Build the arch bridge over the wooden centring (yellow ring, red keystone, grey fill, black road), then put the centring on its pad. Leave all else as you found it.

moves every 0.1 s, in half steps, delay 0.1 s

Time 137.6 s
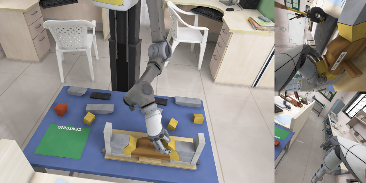C542 R340577497500600500460500408104t509490633i525612635m507613635r489613631e324522604 L538672366564576492511502599058t512487634i526413635m507412636r489455563e537630477

Lr500501506
Lr500501505
Lr500501503
hold
L503494501
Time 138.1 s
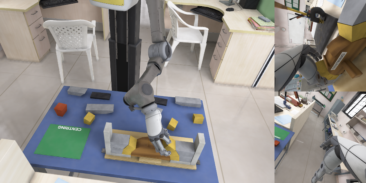C542 R340577497500600500460500408104t509490633i525612635m507613635r489613631e324522604 L538672366564576492511502599069t512492634i526407635m507407636r489456571e537630477

L502486503
L502468503
L503446501
L489430509502502503500
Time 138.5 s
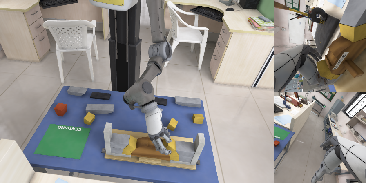C542 R340577497500600500460500408104t509490633i525612635m507613635r489613631e324522604 L538669366564576492511502599069t512492634i526407635m507407636r489457571e538630477

L466426521501506506500
L442438536502508508500
L423458547502506508500
L411474554503506510500e468514516
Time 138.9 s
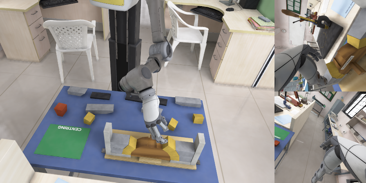C542 R340577497500600500460500408104t509490633i525612635m507613635r489613631e324522604 L533656369561578490514502599069t512492634i526407635m507407636r489457571e538631478

L407484556503506510500
L407490556503506510500
L409494555503506510500
L407498556503508510500
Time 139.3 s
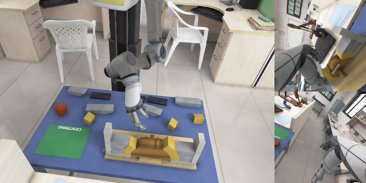C542 R340577497500600500460500408104t509490633i525612635m507613635r489613631e324522604 L511650381554583488520501598069t512492634i526407635m507407636r489457571e530635483

L409500555503508510500
L409504555505506509500e457510517
L408506553505506509500e475504505
L410510552503506510500e491498496
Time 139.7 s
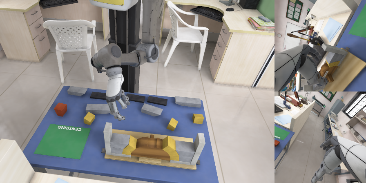C542 R339577497500600500460500408104t509490633i525612635m507613635r489613631e324522604 L491651393548587487525501597069t512492634i526407635m507407636r489457571e521638488

L413514553503506510500e494496494
L414522552505508509500e493496492
L414528552505508509500e486498499
L420538549503506510500e487498498
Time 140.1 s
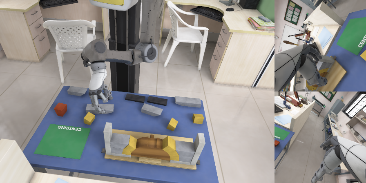C542 R340577497500600500460500408104t509490633i525612635m507613635r489613631e324522604 L473653403543589486529501596069t512492634i526407635m507407636r489457571e519638488

L423550547504506511500e494496494
L435566540505506509500e499498494
L447580532505506509500e496502505
L464584522502506508500e499504507
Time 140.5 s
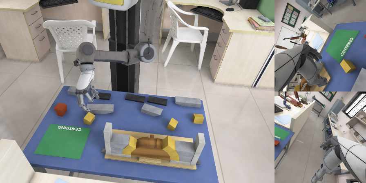C542 R339577497500600500460500408104t509490633i525612635m507613635r489613631e324522604 L453665414536592487534500594069t512492634i526407635m507407636r489457571e518638487

L481576515501504506500e506500499
L493560508e507500496
L499540503
L503522501
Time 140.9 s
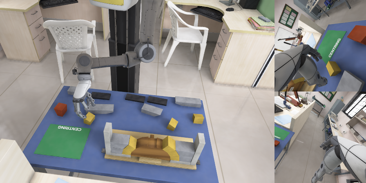C542 R340577497500600500460500408104t509490633i525612635m507613635r489613631e324523604 L447681417533594487537500593069t512492634i526407635m507407636r489457571e518638488

L503506501501500502500
L503500501
hold
hold
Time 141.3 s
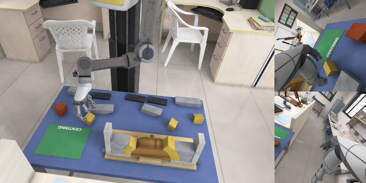C542 R340577497500600500460500408104t509490633i525612635m507613635r489613631e324523604 L447684417532594487537500593069t512492634i526407635m507407636r489457571e518639489

L503508501t501496500i500504500m500504500
L503518501t501493500i500507500m500507500
L504534503t502490500i500510500m500510499
L503544501t502489500i500510500m500510499
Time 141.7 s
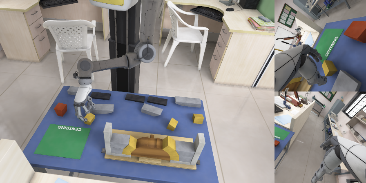C542 R340577497500600500460500408104t509490633i525612635m507613635r489613631e324523604 L447687417532594488537500593058t512487634i526412635m507412636r489457571e518639489

L501540502t502490500i500511500m500511500
L501526502499502503500t501492500i500505500m500504500
L504512503t500498500i500501500m500501500
Lt501488498i499504499m500503498r500500498
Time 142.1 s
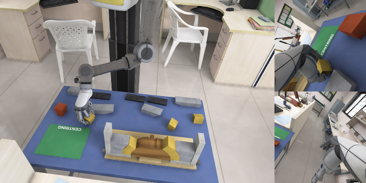C542 R339577497500600500460500408104t509490633i525612635m507613635r489613631e324523604 L447694417532594487537500593044t513481634i526420636m507420636r489457571e517639490

L504502500t501480496i499509498m499508497r500500497
Lt502478495i499510498m499510497r500500497
Lt502477495i499513498m499512497r500500497
Lt502477495m500512497r500500497
L503498501t501477495r500500497
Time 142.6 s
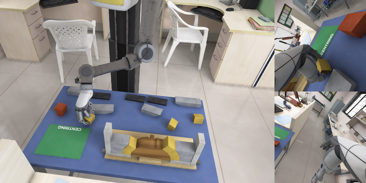C542 R340577497500600500460500408104t509490633i525612635m507613635r489613631e324523604 L447694417531594487538500593042t514479634i526420635m507420635r489457568e518639491

L503490501t502477494r500499497
L503478501t502477494r500499497
L503454501t502477495r500499497
L503432501501498502500t501477495r500499497e503492485
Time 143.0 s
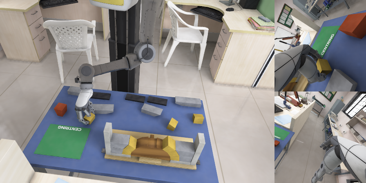C542 R340577497500600500460500408104t509490633i525612635m507613635r489613631e324523604 L447693417531594487537500593042t514479634i526421636m507420635r489456564e518639490

L509412495503498505500t501477495e509488479
L518400488504496507500t501477495r500499499e512488477
L536400473504494511500t501477495r500498499
L552408462506494515500t502477495
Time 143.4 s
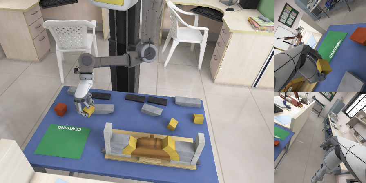C542 R339577497500600500460500408104t509490633i525612635m507613635r489613631e324522604 L449676416528595489536500593042t514479634i526421636m507420635r489455561e521638487

L567418452507492517500t502477495
L573428446506492519500t502477495
L578436443506490519500t502477495
L580442442506490519500t502477495e547478474
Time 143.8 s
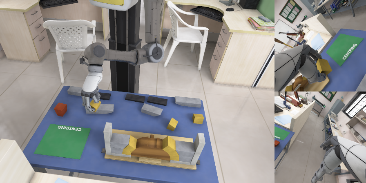C542 R340577497500600500460500408104t509490633i525612635m507613635r489613631e324522604 L461659407516599495531500595042t514479634i526421636m507420635r489453560e529635483

L583446440506490519500t502477495e549476473
L585452439505490522500t502477495e546476477
L587460438505490522500t502477495
L589466437504490523500t502477495
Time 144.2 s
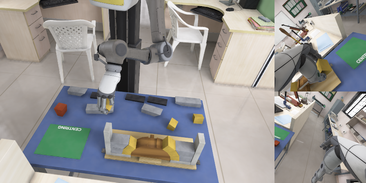C542 R340577497500600500460500408104t509490633i525612635m507613635r489613631e324522604 L478648394501600501524499597042t514479634i526421636m507420635r489453560e539630478

L592476435504490523500t502477495
L590490436504490523500t501477495
L587516438504490523500t501477495
L577544446502490524500t501477495
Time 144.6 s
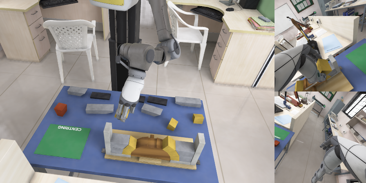C542 R340577497500600500460500408104t509490633i525612635m507613635r489613631e324522604 L496643380483599504518499598042t514479634i526421636m507420635r489453560e548626475

L560572460502490520500t501477494
L541588475501492513500t502477494
L523586487499496507500t501477495
L510572497498498505500t501477495
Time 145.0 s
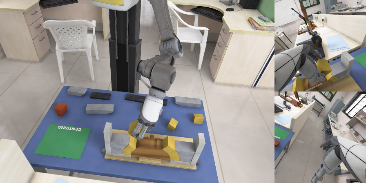C542 R340577497500600500460500408104t509490633i525612635m507613635r489613631e324522604 L508656370469595505512499599042t514479634i526421636m507420635r489453560e551626476

L501550502t501477495
L497530504t501477495
L499512503t501476495
Lt501476495
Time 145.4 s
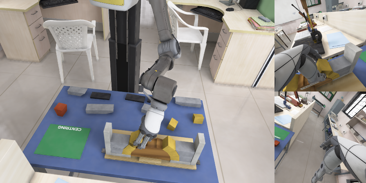C542 R340577497500600500460500408104t509490633i525612635m507613635r489613631e324522604 L509668369466594504511499599042t514479634i526421636m507421635r489453560e549628478

Lt502476495
Lt501476494
L499500503t501476494
L499506503501498502500t501477494
L500512504502496503500t501477494
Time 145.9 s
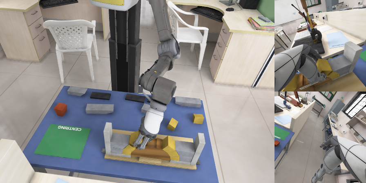C542 R340577497500600500460500408104t509490633i525612635m507613635r489613631e324522604 L509669369466594504511499599042t514479634i526421636m507421635r489453560e549628478

L502512503t501477495
L501508502t501477495
Lt501477495
L499500503t501477495
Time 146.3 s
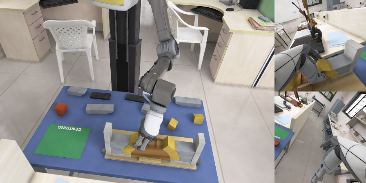C542 R340577497500600500460500408104t509490633i525612635m507613635r489613631e324522604 L509672369465593504509499600042t514479634i526421636m507421635r489453560e548628479

Lt501476495
L501498502t501476495
Lt501482497i499509498m499508498
Lt500494499i500503499m500503499
Lt500501500i500499500m500499500
hold
Li500499500m500499500
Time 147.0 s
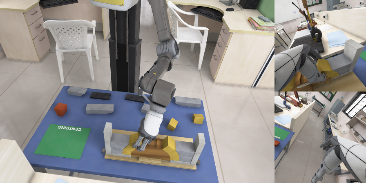C542 R340577497500600500460500408104t509490633i525612635m507613635r489613631e324522604 L509672369465594504509499600044t513481634i526420636m507420635r489453560e547629479

Lt500500499i500499500m500499500
Lt500502500i500497500m500497500
Lt499506500i500493500m500494500r500502503
Lt499508500i500490500m500491500r500501505
Lt499509500i500490500m500490500r500501506
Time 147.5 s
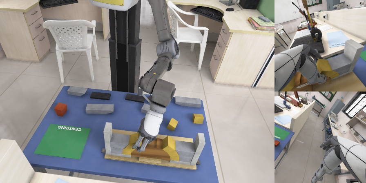C542 R340577497500600500460500408104t509490633i525612635m507613635r489613631e324522604 L509672369465594504509499600055t513485634i526414636m507414635r489454562e547629479

Lt499505500m500494500r500501506
Lr500501505
Lr500502504
L501490502r500501503
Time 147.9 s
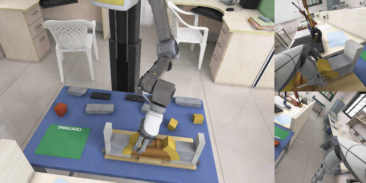C542 R340577497500600500460500408104t509490633i525612635m507613635r489613631e324522604 L509672369465594504509499600069t512492634i526406636m507407635r489455569e547629479

L501478502
L501458502
L503442505500502500500
L509434525500506496500
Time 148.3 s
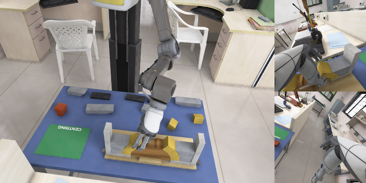C542 R340577497500600500460500408104t509490633i525612635m507613635r489613631e324522604 L508666370465594504509499600069t512492634i526406636m507407635r489456571e548628478

L515436549498508492500
L521464575498510488500
L525492594499512487500
L526514600499514487500
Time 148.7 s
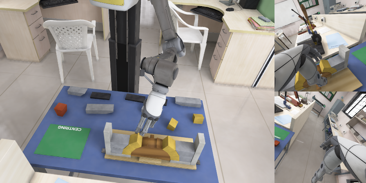C542 R340577497500600500460500408104t509490633i525612635m507613635r489613631e324522604 L512656381472596504515500599069t512492634i526406636m507407635r489456571e556628484

L527522599498514488500
L527528599498512488500
L527532599498512488500
L526536597498512488500
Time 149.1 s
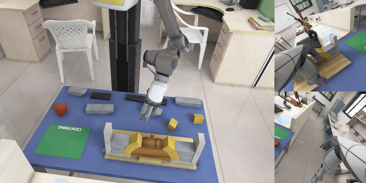C542 R340577497500600500460500408104t509490633i525612635m507613635r489613631e324522604 L518661402482598504523500597069t512492634i526406636m507407635r489456571e566632501

L526540597498512488500
L525544594498512488500
L524548589498512488500
L522558581499512489500
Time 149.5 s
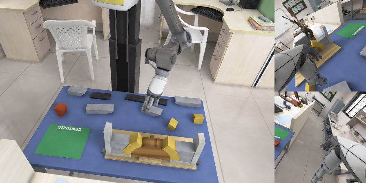C542 R340577497500600500460500408104t509490633i525612635m507613635r489613631e324523604 L524669422492600502532500595069t512492634i526406636m507407635r489456571e573633520

L519564572497510490500
L515566551498508492500
L509560532497504495500
L503544514498502497500
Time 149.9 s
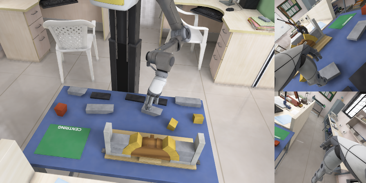C542 R340577497500600500460500408104t509490633i525612635m507613635r489613631e324523604 L527683435499600500538500592069t512492634i526406636m507407635r489456571e575633536

L503528505
hold
L501502502
hold
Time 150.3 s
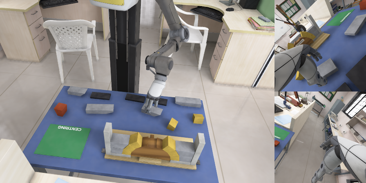C542 R340577497500600500460500408104t509490633i525612635m507613635r489613631e324523604 L527688436500600500539500592069t512492634i526406636m507407635r489456571e573634539

hold
L503504501t500498500m500502500
L503512501t501495500i499504500m500505500
L503524501t501492500i499507500m500508500
L503530501t502490500i500510500m500510500
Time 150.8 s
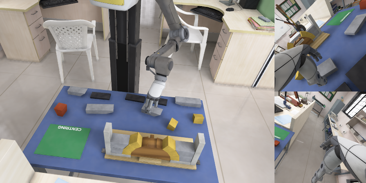C542 R340577497500600500460500408104t509490633i525612635m507613635r489613631e324523604 L528689436500600500539500592066t512490634i526407636m507409635r489456571e573634539

L503526501t502489500i500511500m500511500
L501518502t502490500i500511499m500506500
L501508502t500502500i500505500m500499500
Lt500498499m499502499
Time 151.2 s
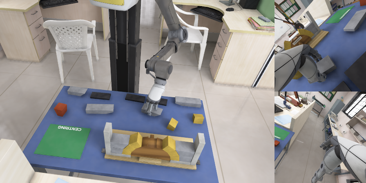C542 R340577497500600500460500408104t509490633i525612635m507613635r489613631e324523604 L528695436500600500539500592044t514480634i526419636m507419635r489456571e571635539

Lt501488498i499506499m499507498r500500497
Lt502478496i499510498m499511498
Lt502477495i499511497m500510497r500500497
Lt502476495i499512498m500511497r500500497
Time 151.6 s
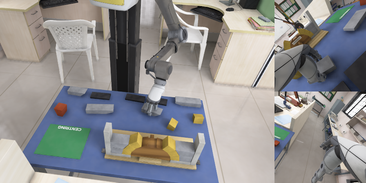C542 R340577497500600500460500408104t509490633i525612635m507613635r489613631e324523604 L528695436500600500539500592043t514480634i526421636m506420635r489456569e571635539

Lt502476495m500512497r500500497
L501490502t502476495r500500497
L501478502t502476495r500499497
L502454499t502476494r500499497
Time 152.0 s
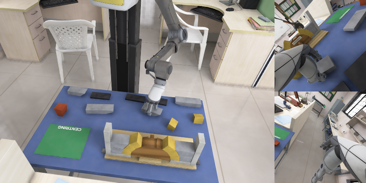C542 R340577497500600500460500408104t509490633i525612635m507613635r489613631e324523604 L528695436500600500539500592042t514479634i526421636m507421635r489456565e571635539

L501434497t502477494r500499497
L494414485500498500500t502477494r500499497
L485406469501494502500t502477494
L474414446500492500500t502477494r500499499
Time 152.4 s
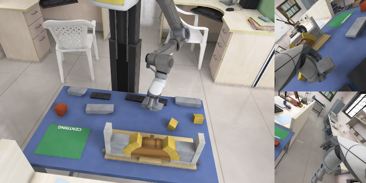C542 R340577497500600500460500408104t509490633i525612635m507613635r489613631e324523604 L527682435500600500538500592042t514479634i526421636m507420635r489455561e575633537

L465430428500490500500t502477495
L459440418500490500500t502477495
L457448414500490500500t502477495r500499500
L456452412500490500500t502477495
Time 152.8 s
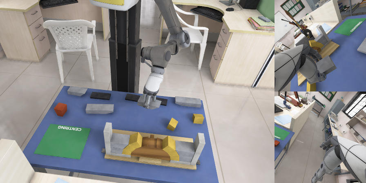C542 R340577497500600500460500408104t509490633i525612635m507613635r489613631e324523604 L520667421500600500532500595042t514479634i526421636m507421635r489454560e570635519

L454456413500490500500t502477495
L453460412500488500500t502476495
L454464409497488499500t502476494
L454468409497490499500t502476494
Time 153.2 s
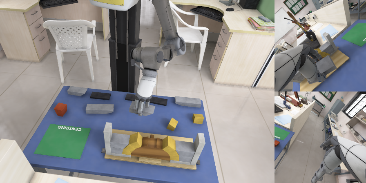C542 R340577497500600500460500408104t509490633i525612635m507613635r489613631e324523604 L510658401500600501524499597042t514479634i526421636m507421635r489453560e559634497

L453474407498490501500t502476494
L454488409498488501500t502477495
L457506414497488499500t502477495
L467530436497490499500t502477495
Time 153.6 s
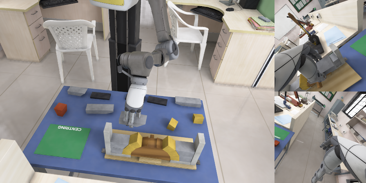C542 R340577497500600500460500408104t509490633i525612635m507613635r489613631e324522604 L500654381500600501516499599042t514479634i526421636m507421635r489453560e545630479

L478544464498494501500t502477495
L489542488498496501500t502477495
L497526499t502476495
L500512504t502476495
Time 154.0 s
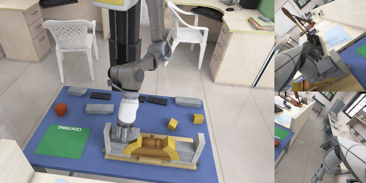C542 R340577497500600500460500408104t509490633i525612635m507613635r489613631e324522604 L494661371500600502510498599042t514479634i526421636m507421635r489453560e536628473

Lt502476494
Lt502476494
Lt502477494
L501498502t502477495
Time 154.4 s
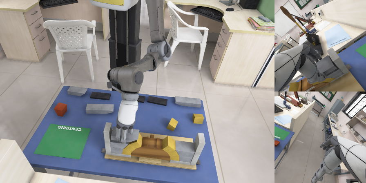C542 R340577497500600500460500408104t509490633i525612635m507613635r489613631e324522604 L494664371500600501510499599042t514479634i526421636m507421635r489453560e535628474

L499502503497500499500t502477495
L497506502t502477495
L497510502497500499500t502477495
L498510501t502476495
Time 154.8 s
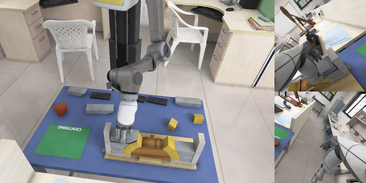C542 R340577497500600500460500408104t509490633i525612635m507613635r489613631e324522604 L493665371501600500510500599042t514479634i526421636m507421635r489453560e535629474

L501510502t502477495
L501506502t502476494
Lt502476494
Lt502476494
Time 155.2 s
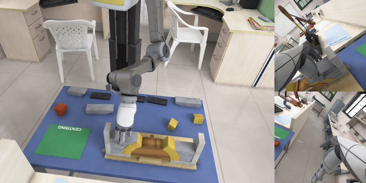C542 R340577497500600500460500408104t509490633i525612635m507613635r489613631e324522604 L493667371501600499510501599042t514479634i526421636m507421635r489453560e534629475

Lt502477495
Lt502477495
L502498503t501482496i499509498m500509497
Lt500494499i500503499m500503499
Lt500501500i500499500m500499500
L503498501
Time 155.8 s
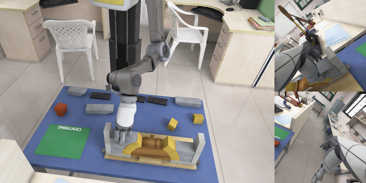C542 R340577497500600500460500408104t509490633i525612635m507613635r489613631e324522604 L492668371501600499510501599043t514480634i526420636m507420635r489453560e534629475

Li500499500m500499500
Lt500501500i500499500
Lt500502500i500497500m500497500
Lt499506500i500493500m500494500r500501503
Lt499508500i500491500m500491500r500503506
Lt499509500i500490500m500491500r500503507
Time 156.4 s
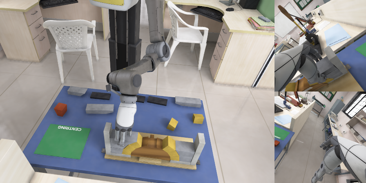C542 R340577497500600500460500408104t509490633i525612635m507613635r489613631e324522604 L493667371501600499510501599052t513484634i526416636m507416636r489453561e534629475

Lt499505500r500502507
hold
L501498502r500500503
L501488502i499500500
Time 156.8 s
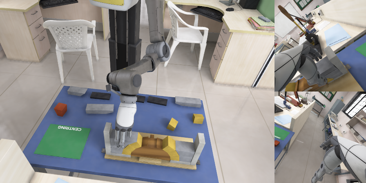C542 R340577497500600500460500408104t509490633i525612635m507613635r489613631e324522604 L493667371501600499510501599069t512492634i526406636m507407636r489457570e534629475

L501474502
L503452501500504500500
L502432503500512500500
L493418513500526500500
